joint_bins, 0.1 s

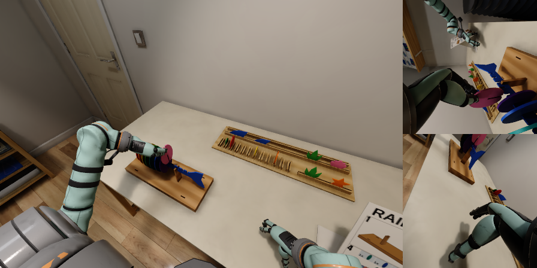R joints 36 46 -63 131 47 -77 57, 320 -56 823, 0 0 -100, 64 77 0, 81, tips 13 -11 103, 18 88 105, 3 89 106. L joints -3 33 39 125 125 -110 -55, 362 373 977, 67 -5 -74, -5 99 -12, 1, tips 12 -32 105, 18 -44 106, 3 -46 105. Torso joints 261. Base. Head 30 37. Camera 123 44 1395, 62 40 -67, 50 -87 -5

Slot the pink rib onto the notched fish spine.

128 128 128 128 128 128 128 255 128 128 128 128 128 128 128 128 128 127 128 127 125 131 126 123 0 128 128 128 128 128 128 128 128 128 128 128 128 128 128 128
